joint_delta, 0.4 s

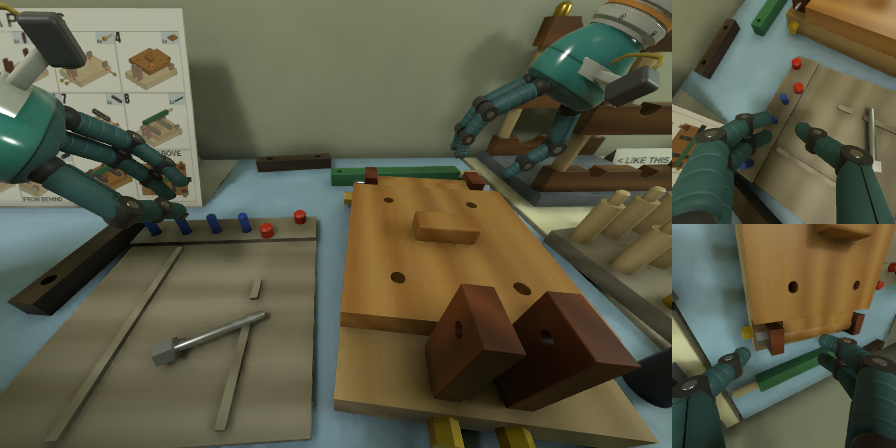R joints 81 73 -80 99 105 -54 -48, 502 -220 108, 14 38 -91, 6 92 39, 75, tips 0 -46 145, 12 46 147, -12 46 147. L joints 56 83 -63 136 55 -46 105, 402 184 107, 44 -40 -81, -84 -49 -22, 25, tips 0 21 145, 12 -22 146, -12 -20 147. Torso joints 479. Base. Head 0 40. Camera 193 0 242, 77 0 -64, 0 -100 0

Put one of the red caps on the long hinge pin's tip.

R499500500499500500499501t500499500i500500500m500500500 L226298611415015686639496t500500500i500502500m500500500 E501500
